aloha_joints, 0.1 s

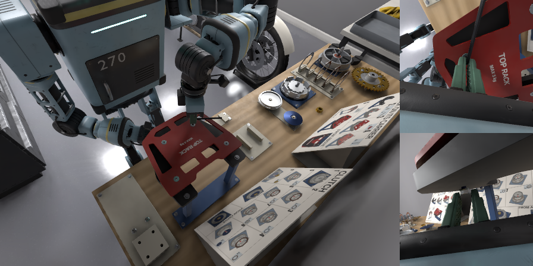R joints 7 6 -42 99 20 27 -20, 397 44 163, 74 49 46, 56 -83 -1, 18. L joints 111 22 -95 105 99 -87 139, 400 47 254, 0 0 -100, 83 -56 0, 4. Torso joints 504. Base. Camera 717 -216 771, -42 39 -82, 63 77 5
[1.937, 0.383, -1.651, 1.838, 1.723, -1.510, 2.423, 0.04, 0.123, 0.105, -0.739, 1.723, 0.344, 0.471, -0.342, 0.17, 0.504, 0.000, 0.000, 0.000]

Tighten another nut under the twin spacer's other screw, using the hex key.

[1.937, 0.382, -1.651, 1.838, 1.722, -1.511, 2.419, 0.00, 0.123, 0.105, -0.739, 1.723, 0.344, 0.471, -0.342, 0.17, 0.504, 0.000, 0.000, 0.000]
